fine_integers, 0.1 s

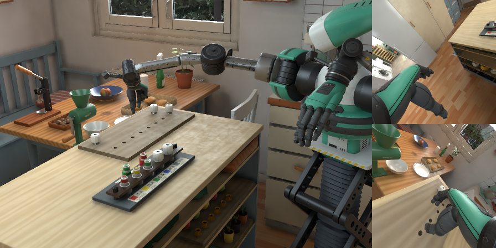R 398 -740 111, -2 1 -100, -72 -70 1, 56, tips 15 11 124, 24 82 126, 7 83 125, -10 40 66, -22 39 60. L 443 170 298, 0 0 -100, -100 0 0, 96, tips 15 12 123, 21 -106 124, 4 -106 125, -13 -107 122, -28 -104 102. Base. Camera 1334 762 747, -58 -72 -38, -77 63 -2
39773,-74031,11123,-28941,12199,277,5626,1452,1111,12407,2415,8221,12570,684,8252,12540,-980,4003,6580,-2157,3936,5964,44296,17049,29797,22214,-22206,7,9600,1508,1200,12308,2107,-10565,12424,401,-10619,12530,-1251,-10690,12154,-2811,-10438,10221,0,0,0

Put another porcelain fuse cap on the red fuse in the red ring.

38832,-78332,10183,-29880,9915,184,5639,1465,1093,12407,2416,8238,12570,683,8257,12536,-986,4026,6555,-2159,3942,5977,44315,17053,29780,22215,-22206,-1,9600,1507,1200,12308,2107,-10565,12424,401,-10619,12530,-1251,-10690,12154,-2811,-10438,10221,0,-2,0
